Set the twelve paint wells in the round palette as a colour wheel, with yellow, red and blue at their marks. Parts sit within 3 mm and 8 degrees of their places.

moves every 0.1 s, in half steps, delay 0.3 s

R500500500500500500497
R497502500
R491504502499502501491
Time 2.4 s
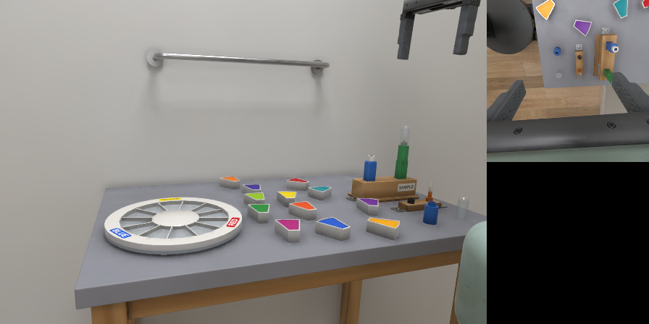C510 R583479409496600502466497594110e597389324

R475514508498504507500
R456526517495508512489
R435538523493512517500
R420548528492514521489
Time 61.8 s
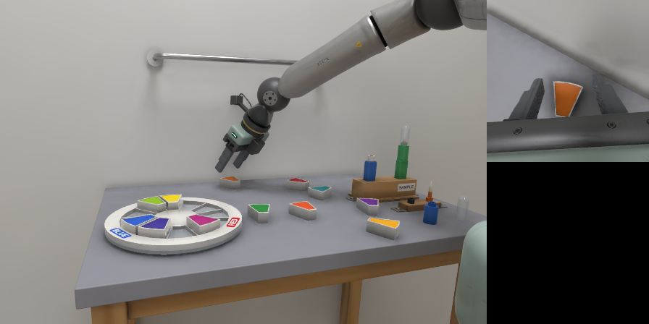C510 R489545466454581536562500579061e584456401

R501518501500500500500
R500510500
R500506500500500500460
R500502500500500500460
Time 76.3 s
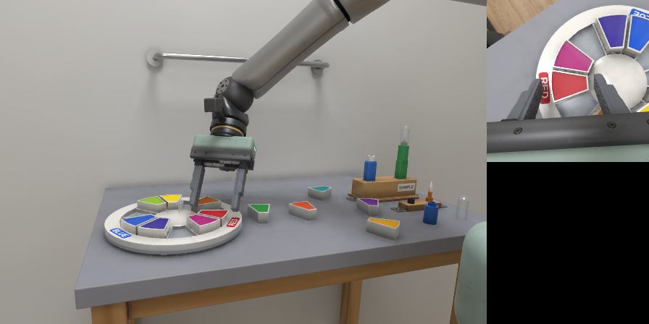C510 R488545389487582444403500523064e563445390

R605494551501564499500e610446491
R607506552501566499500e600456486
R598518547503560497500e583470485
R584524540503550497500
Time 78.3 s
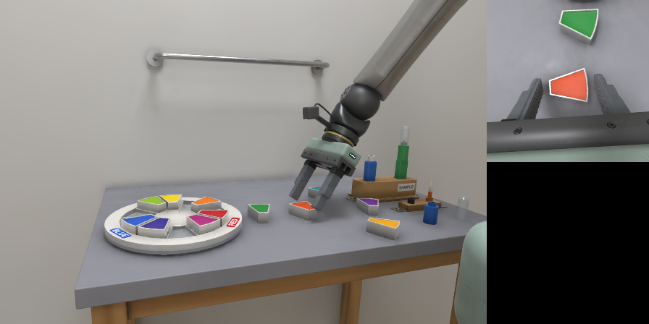C510 R530550409452585476457501590064e602429389

R500502500500500500460
R500500500500500500460
R500500500500500500490
R500494500500500500490
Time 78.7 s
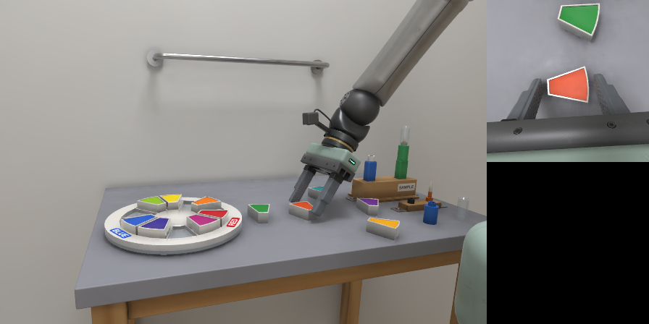C510 R530552409452585477457501590058e602430390

R500484500500500500490
R497472500500502500500
R494458500500506500500
R486454496500516500500
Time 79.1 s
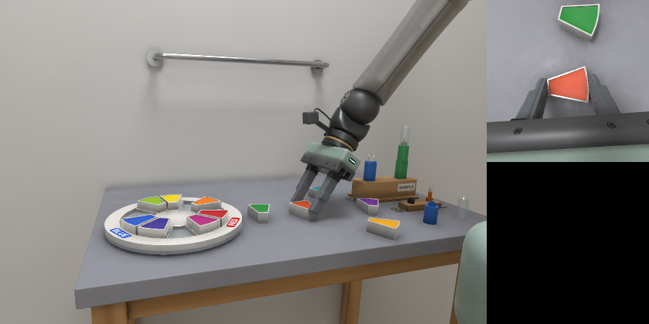C510 R530551409452585476457501590050e602430390

R472458493500530500500
R458466492500546500500
R446476487501558501500
R440486487503564500500
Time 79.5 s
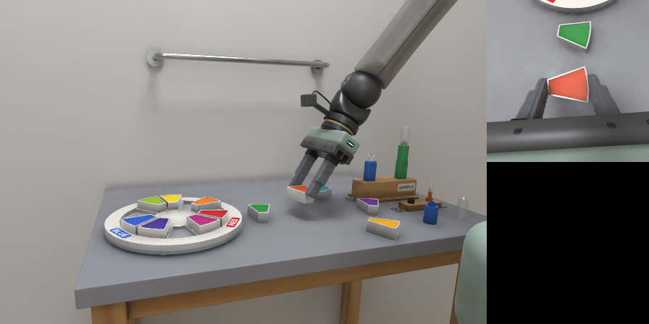C510 R527542408450585481466501594050e602423385

R440492487500568500500
R440496487500568500500
R441498488500568500500
R440500487500568500500e415494477
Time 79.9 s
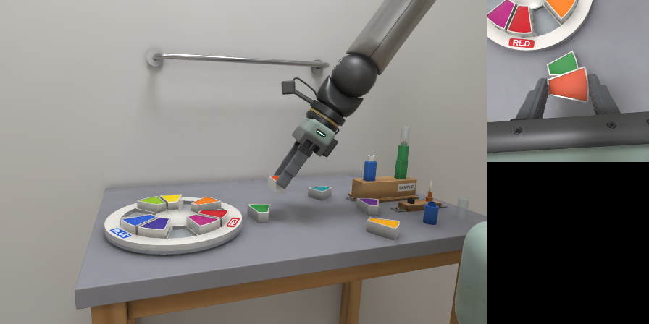C510 R515538406447585506511500599050e596416378

R443504487501566499500e405500475
R441508488501566499500e406512479
R443514487501566499500
R447516486501562499500
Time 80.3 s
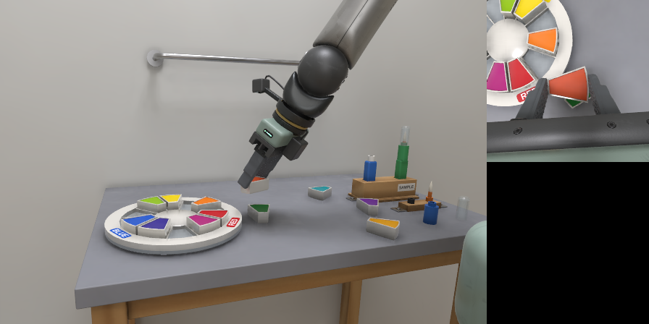C510 R502538403457585531559501580050e581414374

R455516489500552500500
R469514493500536500500
R483510496500520500500
R493506498501508501500
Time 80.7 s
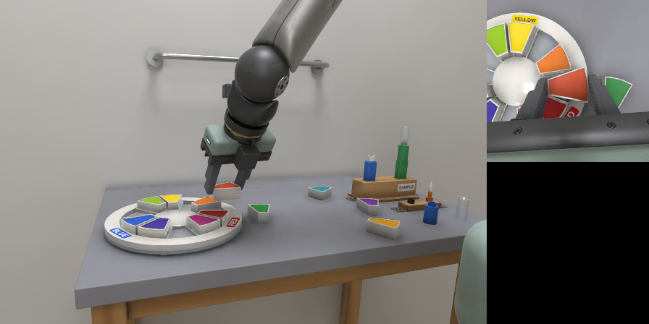C510 R489541400477585548590500543050e561419371

hold
R500500500500500500500
hold
hold
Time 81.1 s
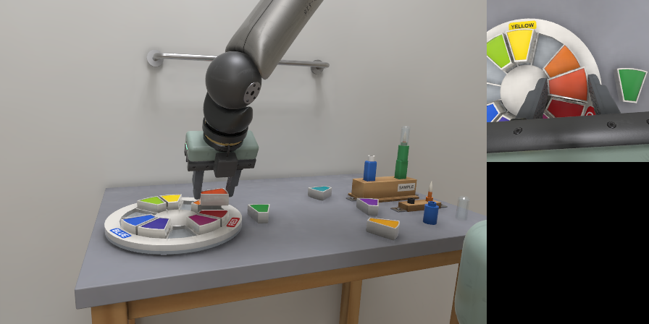C510 R486543399484584551595500530050e554424371

R500506500
R501512499
R499518499
R499522499
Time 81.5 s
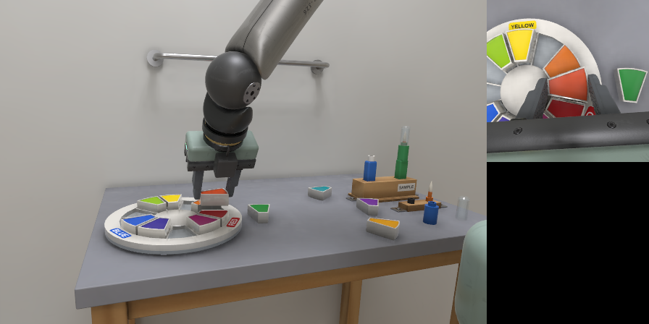C510 R486543399484584551595500530050e554424371

R500520500
R500516500
R500514500
R500510500
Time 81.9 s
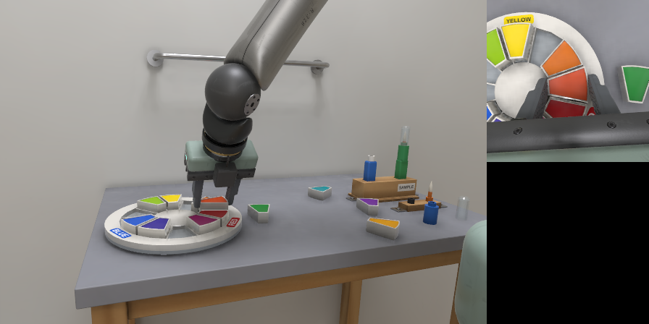C510 R486547399484585551595500530050e552426372

hold
hold
R500502500500500500514
hold
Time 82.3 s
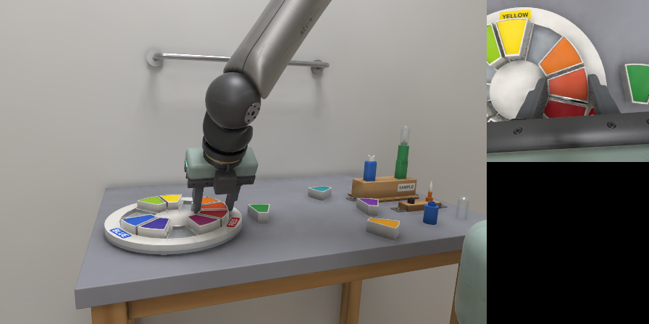C510 R486550399484584551595500530050e551428373

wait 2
R500498500
R500490500
R500482500
R506474500500504500500
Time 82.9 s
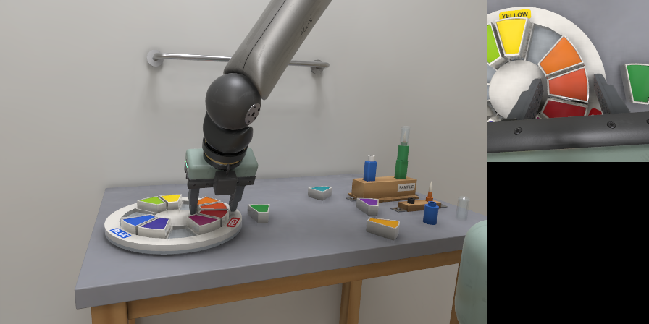C510 R486550399484584551595500530064e551429373

R514468504500510500500
R534464508500524500500
R554466513500538500500
R575472521500554500500
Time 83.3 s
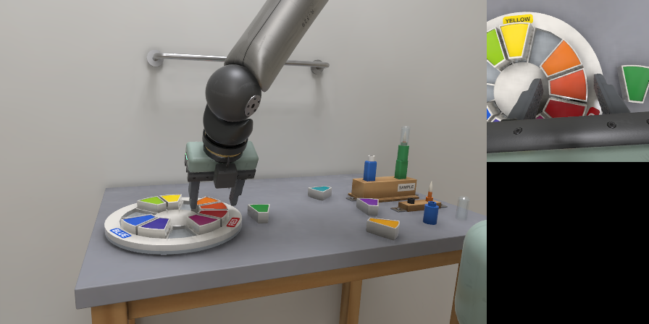C510 R486546399484584551596500529064e552426372

R591480524499564499500
R596484524499568499500e525488504
R598486523500568500500e526492509
R598490523500568500500
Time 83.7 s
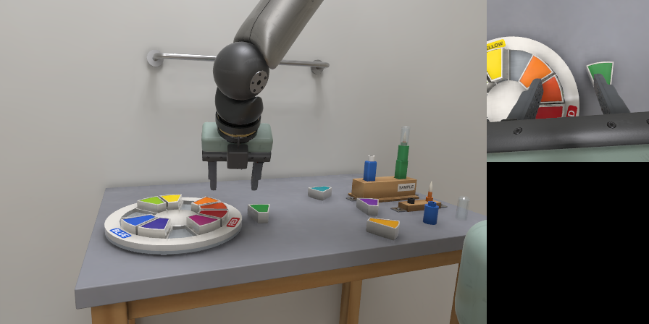C510 R498539402499584554600500501064e557420369

R596494524499570499500
R596500524499570499500
R595504523501568499500
R596508524501568499500
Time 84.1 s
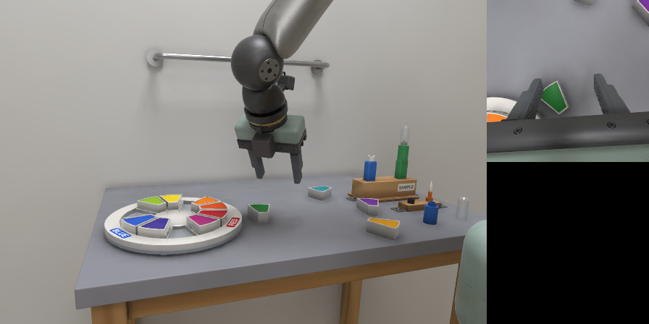C510 R520536407526585547587501451064e563417370

R595512523500568500500
R595520523500568500500e541518534
R591524521499564499500
R581526519499556499500
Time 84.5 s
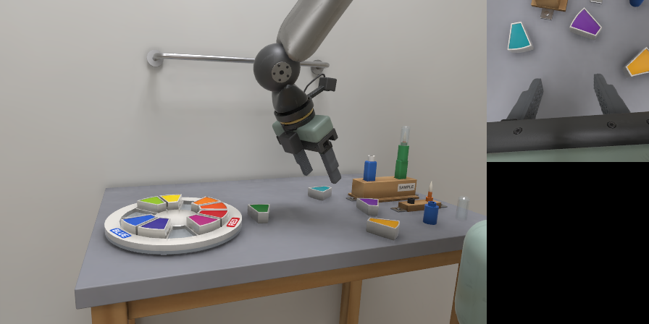C510 R541536412546585527550500413064e568418374

R564524515500546500500
R539516508500530500500
R520510504500514500500
hold
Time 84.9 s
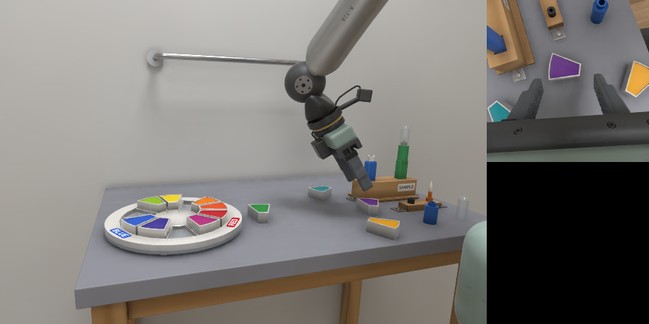C510 R561541416554584501503500400064e577422381

R501502501
hold
R500500500500500500500
R500500500
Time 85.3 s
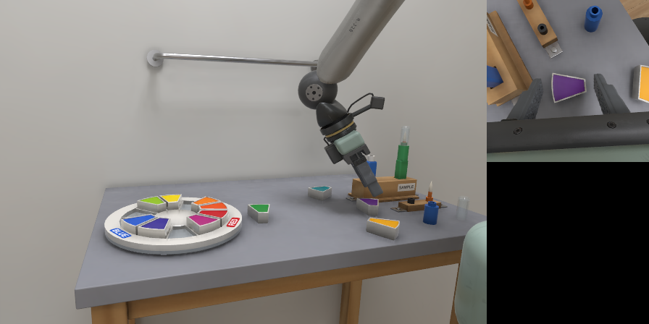C510 R567544417553585493488500401064e580424383

R500508500
R500518500
R500524500
R500528500
R499524501
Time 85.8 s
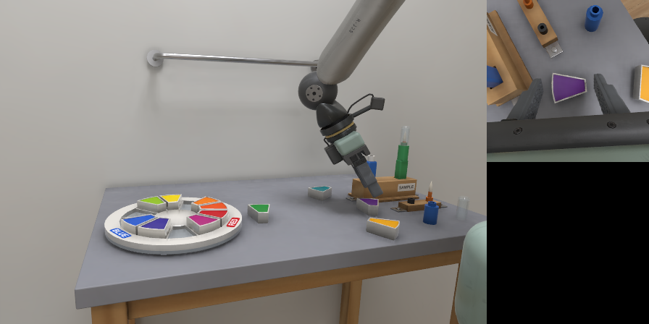C510 R567545417553585494488500401064e579425384

R500518500
R501512499
R500506500500500500460
R500502500500500500460
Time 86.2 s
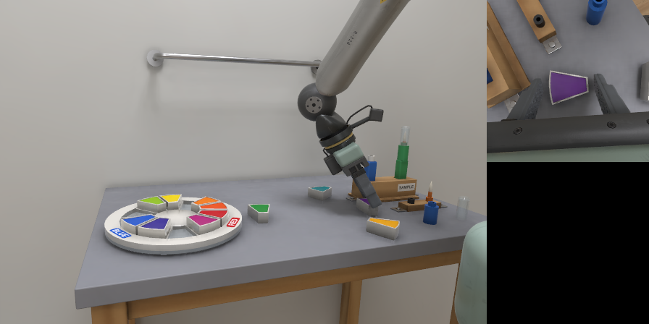C510 R567550418553585494488500401064e578429386

R500500500500500500460
R500500500500500500490
R500498500500500500490
R500490500500500500490
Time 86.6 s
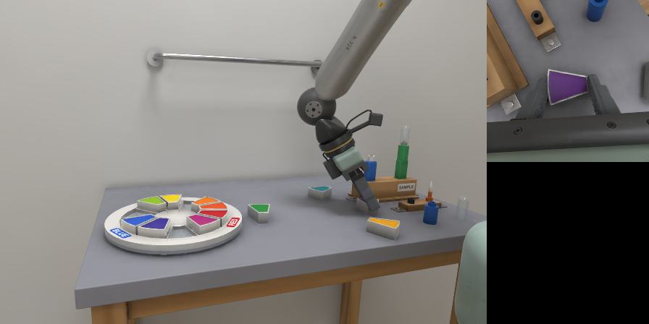C510 R567552417553585494488500401050e577430387

R499478499
R496464498500496500500
R492456497500490500500
R479456492500478500500
R465462485500462500500e495466470
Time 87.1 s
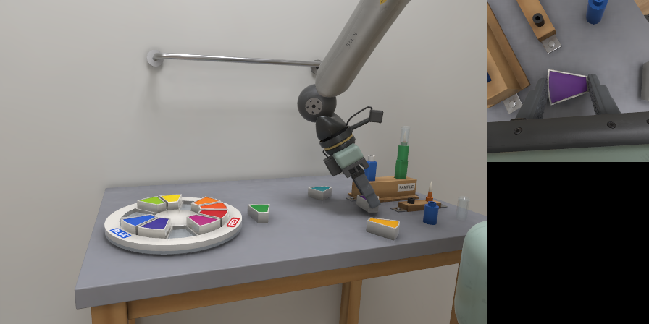C510 R567550417553585494488500401050e578428386

R452472479500446500500e488470468
R443482475500438500500
R441488475500434500500
R441488475500432500500
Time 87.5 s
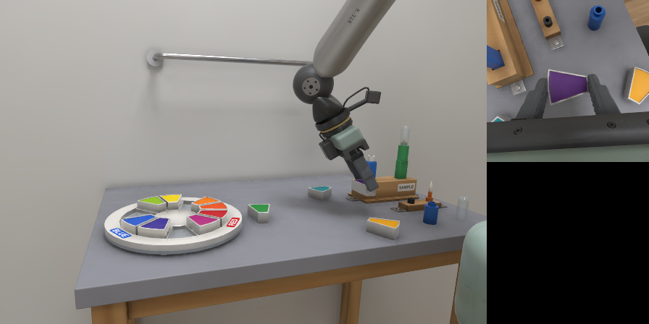C510 R562540416553585503506500400050e578421380

R439490474500432500500
R439490474500434500500
R438492472500432500500
R438492472499432501500e497484479
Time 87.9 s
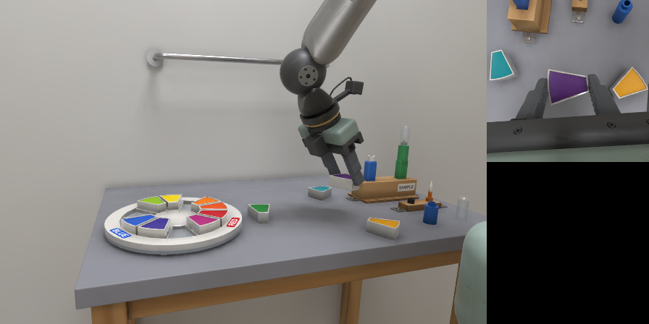C510 R549537410545585529554500416050e573415372

R439494474499434501500e502486485
R438496475500432500500
R438498472500432500500
R438498472500434500500
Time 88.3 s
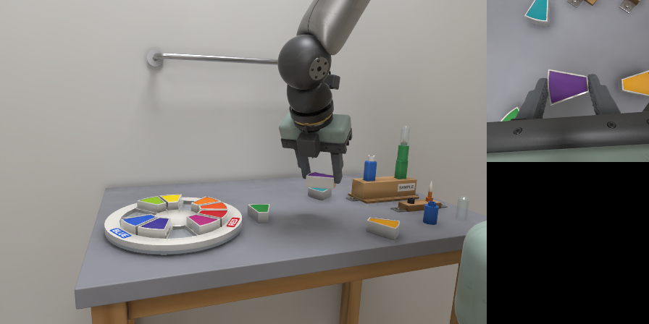C510 R535535404525585547589500454050e571410366

R439498474500434500500
R438502472499432501500
R439502471499432501500
R439504471499432501500
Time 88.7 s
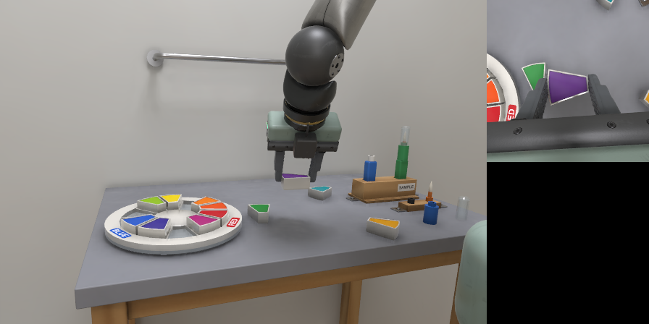C510 R521534398498585553600499505050e570408362

R438506472500432500500
R439506474501434501500
R439508471499434501500
R439508471499432501500
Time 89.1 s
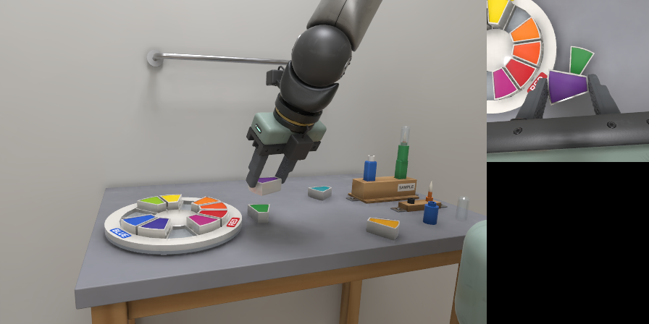C510 R507535392471585544583500555050e572408363

R439510471499432501500
R441510472500432500500
R441512472500434500500
R442516471499436501500
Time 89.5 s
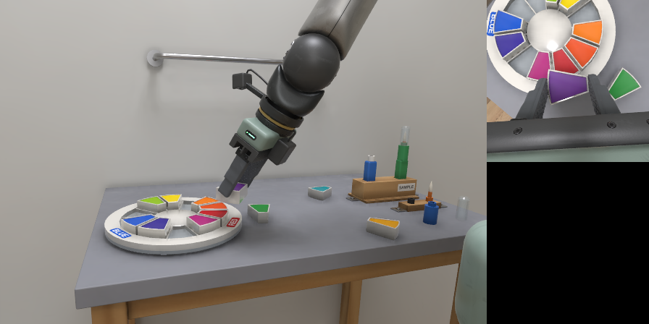C510 R494537386453585524544500590050e571411368

R450516477499444501500
R460516482500456500500
R475512487500472500500
R489506494500486500500
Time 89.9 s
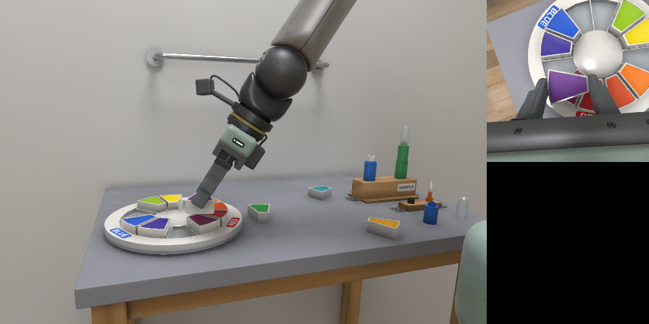C510 R480540379447585497494500600050e565418372

R496502498
hold
hold
hold
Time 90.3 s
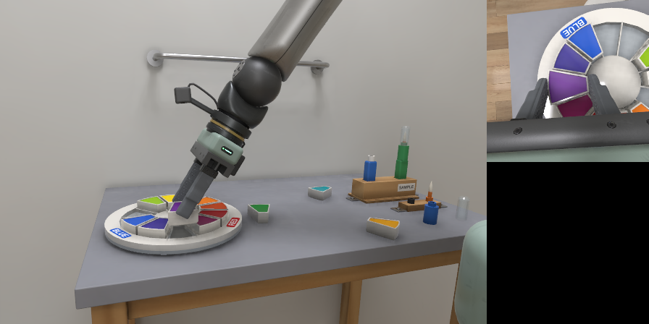C510 R475542376450585484470500595050e560422373

R500506500
R500512500501498501500
R500518500
R503522500
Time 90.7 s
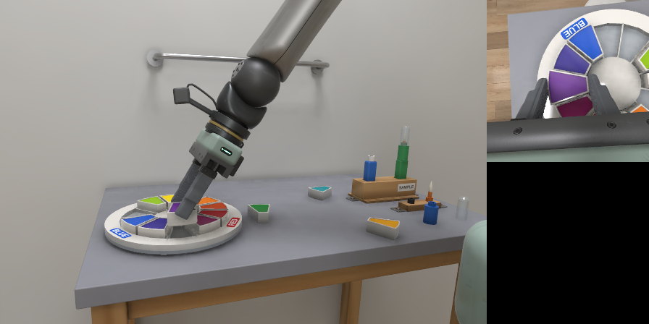C510 R474543376450585484470500595050e560423373

R500520500
R500516500
R500512500
R500510500
